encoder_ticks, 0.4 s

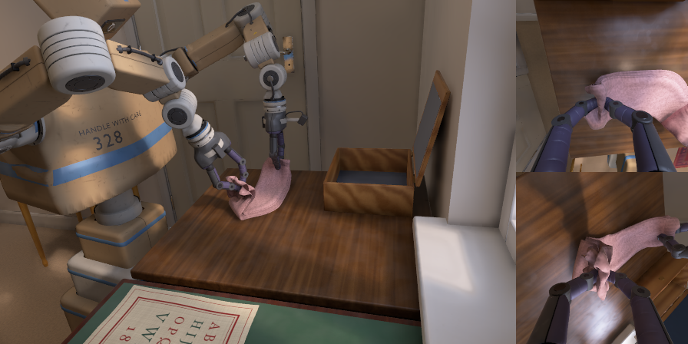R joints 120 -1 -107 109 -50 -5 139, 376 54 75, 27 38 -88, 40 79 46, 1, tips 0 -9 146, 0 8 146. L joints 125 30 -120 107 -65 20 -97, 406 228 59, 1 -7 -100, 14 -99 7, 1, tips 0 7 146, 0 -10 146. Torso joints 331. Base. Camera 816 -663 457, -43 81 -39, 90 43 -10
3415,2041,827,3284,1483,1991,3628,1,0,-9,146,0,8,146,3465,2390,679,3268,1314,2277,949,1,0,7,146,0,-10,146,331,0,0,2048

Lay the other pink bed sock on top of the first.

3362,2030,798,3254,1572,1904,3510,0,0,23,125,0,-36,112,3465,2390,679,3268,1314,2277,949,0,0,-25,124,0,34,112,331,0,0,2048
